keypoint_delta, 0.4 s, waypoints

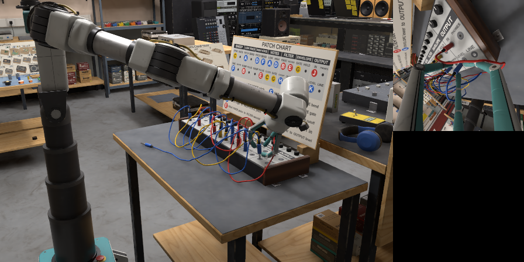R 210 503 1230, -20 79 58, -71 29 -64, 31, tips 0 -22 199, 19 11 199, -19 11 199. Base. Camera 607, -1 34 94, 100 2 0

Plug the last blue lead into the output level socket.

R487478532521539450517528437t500500500i500500500m500500500 B500500500
